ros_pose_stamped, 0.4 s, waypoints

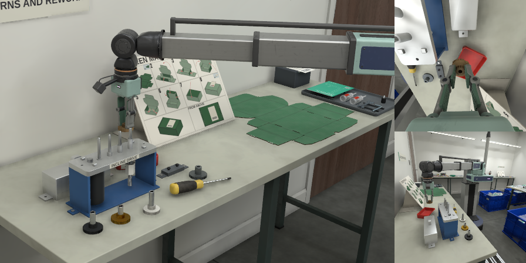R 597 -728 936, 0 1 -100, 0 -100 -1, 19. Camera 1678 520 1581, -69 -62 -38, -68 73 5
pose: {position: {x: 0.5968, y: -0.7279, z: 0.9363}, orientation: {x: -1.000, y: 0.000, z: -0.001, w: 0.003}}
gripper: {position: 0.0193}

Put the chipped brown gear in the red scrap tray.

pose: {position: {x: 0.5373, y: -0.7611, z: 0.8680}, orientation: {x: -1.000, y: 0.000, z: -0.001, w: 0.001}}
gripper: {position: 0.0161}
